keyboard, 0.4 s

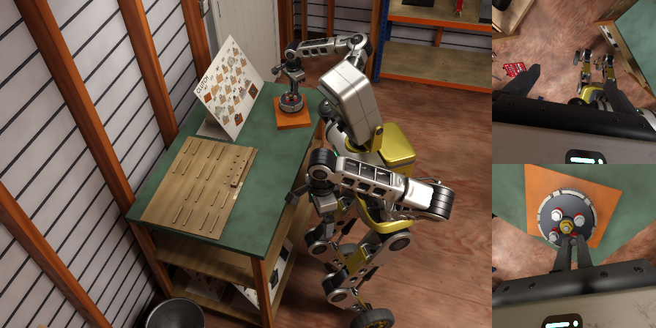R 78 1398 1659, 0 100 -1, -50 1 87, 11. L 93 1060 737, 0 100 0, -24 0 97, 110. Base. Camera 1527, -7 75 66, 100 10 0

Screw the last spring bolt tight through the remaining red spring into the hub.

R> e49 x4
